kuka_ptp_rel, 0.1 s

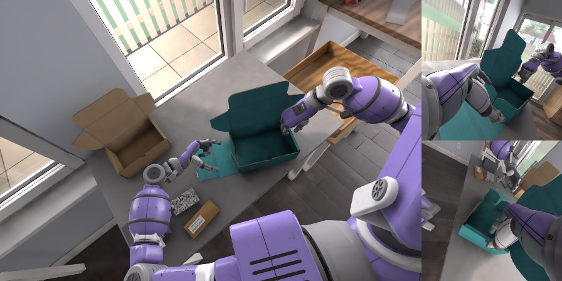R joints 76 35 -47 112 77 -85 -29, 437 -50 97, 0 -7 -100, 2 100 -7, 7, tips 15 32 124, 15 64 125, 7 43 74, -10 40 66. L joints 28 62 -11 97 137 -56 -28, 426 230 99, -22 -84 -50, -91 37 -21, 56, tips 15 4 124, 15 -92 126, 6 -44 74, -10 -40 66. Torso joints 387. Base. Camera 129 220 795, 46 2 -89, -23 -96 -14

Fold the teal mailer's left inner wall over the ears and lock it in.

R: PTP_REL {A1 0.16, A2 -0.66, A3 -0.37, A4 -0.28, A5 -0.47, A6 0.05, A7 0.32}
R: GRIP(0.0)
R: SET_thumb({thumb_x 1.0, thumb_y 4.3, thumb_z -1.9})
R: SET_index({index_x 0.0, index_y 1.0, index_z -1.9})
R: SET_middle({middle_x 0.2, middle_y 0.1, middle_z -1.0})
L: PTP_REL {A1 1.99, A2 -0.39, A3 -0.70, A4 -1.52, A5 -1.39, A6 -2.53, A7 -2.28}
L: GRIP(43.7)
L: SET_thumb({thumb_x 0.1, thumb_y -2.7, thumb_z -2.7})
L: SET_index({index_x -0.4, index_y 6.0, index_z -9.2})
